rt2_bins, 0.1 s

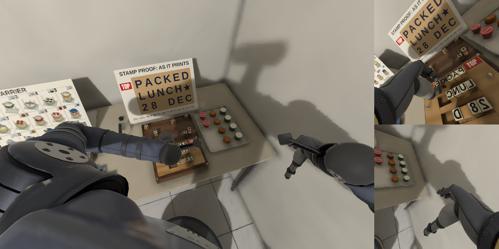R 458 -146 261, 0 0 -100, 100 0 0, 96, tips 15 -12 123, 21 106 124, 4 106 125, -13 107 122, -28 104 102. L 381 278 84, 8 9 -99, -67 -73 -12, 6, tips 15 -32 125, 16 -60 125, 7 -45 62, -10 -42 56, -22 -41 51. Base. Head 29 52. Camera 115 37 708, 53 30 -79, 49 -87 0

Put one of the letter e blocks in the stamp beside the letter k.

0 128 128 128 128 128 128 0 128 128 128 128 128 128 128 128 128 128 128 128 128 128 128 128 129 126 124 131 128 255 128 128 128 128 128 128 128 128 128 128 128 128 128 128 128 128 128 128 128 128
